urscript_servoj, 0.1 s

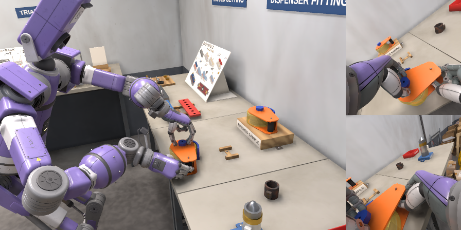R joints 76 49 -75 115 -9 -66 154, 589 -145 824, 66 52 -55, 62 -78 0, 8, tips 15 30 124, 15 62 125, 7 45 62, -10 43 56. L joints 99 6 -72 89 29 -101 82, 571 -57 876, 0 -1 -100, -97 -25 0, 34, tips 15 -22 125, 24 -71 125, 6 -71 126, -10 -40 66. Torso joints 361. Camera 606 -928 1390, -6 91 -42, 100 3 -8
servoj([1.3179, 0.8631, -1.3015, 2.0003, -0.1607, -1.1573, 2.6912]) # right
rq_move(234) # right
set_thumb([0.015, 0.030, 0.124]) # right
set_index([0.015, 0.062, 0.125]) # right
set_middle([0.007, 0.045, 0.062]) # right
set_ring([-0.010, 0.043, 0.056]) # right
servoj([1.7302, 0.1126, -1.2559, 1.5515, 0.5085, -1.7653, 1.4398]) # left
rq_move(164) # left
set_thumb([0.015, -0.022, 0.125]) # left
set_index([0.024, -0.071, 0.125]) # left
set_middle([0.006, -0.071, 0.126]) # left
set_ring([-0.010, -0.040, 0.066]) # left
set_torso([0.361])

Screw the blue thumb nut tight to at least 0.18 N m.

rq_move(255) # right
set_thumb([0.018, 0.053, 0.116]) # right
set_index([0.019, 0.040, 0.117]) # right
servoj([1.7337, 0.0992, -1.2566, 1.5330, 0.5094, -1.7825, 1.4466]) # left
rq_move(163) # left
set_index([0.024, -0.070, 0.125]) # left
set_middle([0.006, -0.071, 0.125]) # left
set_ring([-0.010, -0.040, 0.065]) # left
